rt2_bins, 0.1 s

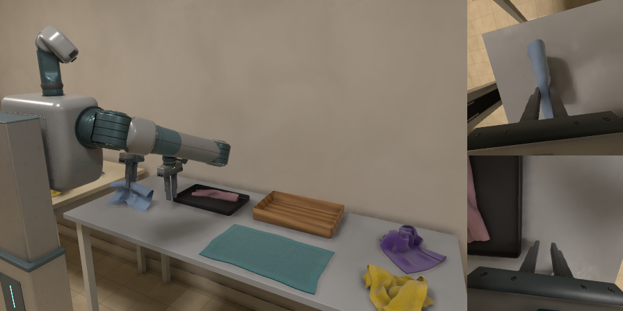R 555 -59 875, 0 0 -100, -100 8 0, 30. L 513 168 906, -19 0 -98, 98 -2 -19, 23. Base. Camera -642 -1046 1532, 85 45 -28, 47 -88 1

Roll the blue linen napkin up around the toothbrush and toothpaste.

0 128 128 128 128 128 128 196 133 128 124 128 132 128 214 128 128 128
